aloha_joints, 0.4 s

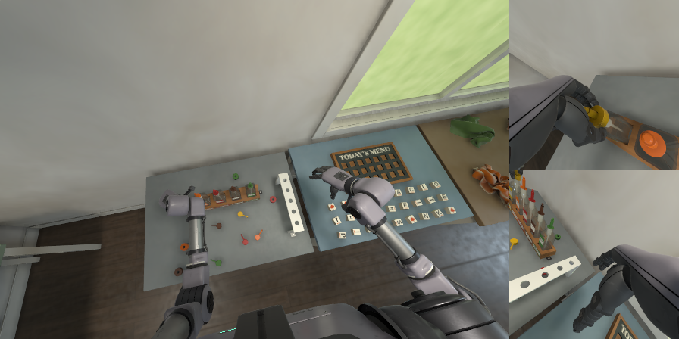R joints -27 41 131 35 -58 1, 350 -330 1092, 0 0 -100, 91 42 0, 96, tips 15 -12 123, 26 105 124, 5 106 125, -16 106 122, -40 102 103. L joints 0 -4 85 -35 -63 61, 452 314 956, 0 -2 -100, -62 -78 1, 42, tips 15 -19 124, 23 -75 125, 5 -76 125, -11 -40 66, -27 -38 60. Torso joints 702. Base. Camera 215 -11 1789, 35 -7 -93, -20 -98 0
[-0.006, -0.078, 1.476, -0.618, -1.104, 1.065, 0.43, 0.015, -0.019, 0.124, 0.023, -0.075, 0.125, 0.005, -0.076, 0.125, -0.011, -0.040, 0.066, -0.027, -0.038, 0.060, -0.478, 0.724, 2.291, 0.617, -1.019, 0.022, 1.00, 0.015, -0.012, 0.123, 0.026, 0.105, 0.124, 0.005, 0.106, 0.125, -0.016, 0.106, 0.122, -0.040, 0.102, 0.103, 0.702, 0.000, 0.000, 0.000]

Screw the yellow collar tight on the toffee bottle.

[0.263, -0.128, 1.124, -0.734, -1.604, 1.924, 0.43, 0.015, -0.019, 0.124, 0.023, -0.075, 0.125, 0.005, -0.076, 0.125, -0.011, -0.040, 0.066, -0.027, -0.038, 0.060, -0.477, 0.724, 2.290, 0.619, -1.019, 0.021, 1.00, 0.015, -0.012, 0.123, 0.026, 0.105, 0.124, 0.005, 0.106, 0.125, -0.016, 0.106, 0.122, -0.040, 0.102, 0.103, 0.702, 0.000, 0.000, 0.000]
